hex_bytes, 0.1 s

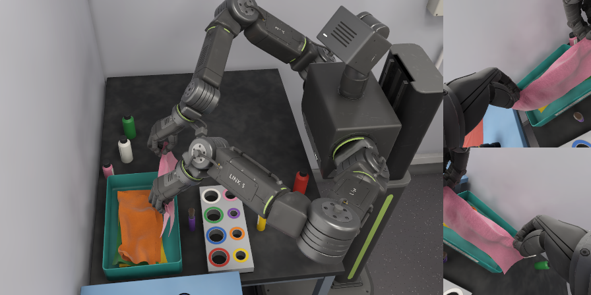R -124 881 801, 0 100 0, -99 0 -12, 0, tips 12 44 100, 14 53 106, 4 56 103, -11 50 102, -23 52 92. L -104 882 644, 0 100 0, 99 0 12, 0, tips 10 -46 99, 14 -55 105, 3 -55 104, -10 -51 102, -23 -52 92. Base. Camera 1107, 2 73 68, 100 -3 0

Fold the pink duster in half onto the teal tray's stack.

80882C866800800800FFF8008008008008008008008008008008008008008008007EA7D0867800800800FFF800800800800800800800800800800800800800800800800800800
